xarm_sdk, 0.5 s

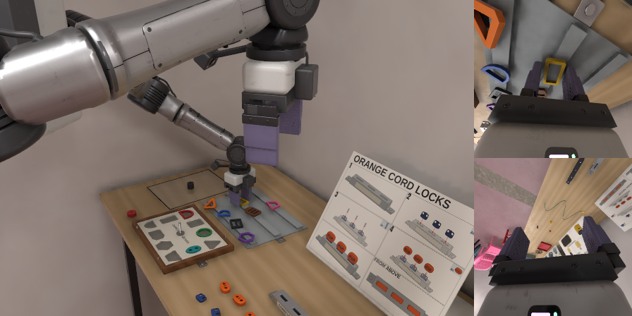R 599 -109 558, 0 0 -100, 0 100 0, 94. L 264 621 27, 0 0 -100, 42 91 0, 39. Base. Camera 757 -636 778, -34 85 -41, 93 36 -2
right.set_servo_cartesian([598.7, -109.0, 558.1, -180.0, 0.0, -180.0])
right.set_gripper_position(850)
left.set_servo_cartesian([264.0, 620.8, 26.9, 179.9, -0.3, 155.2])
left.set_gripper_position(352)
base.move(0.0, 0.0, 0.0)

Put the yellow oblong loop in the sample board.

right.set_servo_cartesian([598.8, -108.7, 558.0, -180.0, 0.0, -180.0])
left.set_servo_cartesian([264.2, 621.0, 27.7, 179.9, -0.1, 155.1])
left.set_gripper_position(229)
base.move(0.1, 0.0, 0.0)
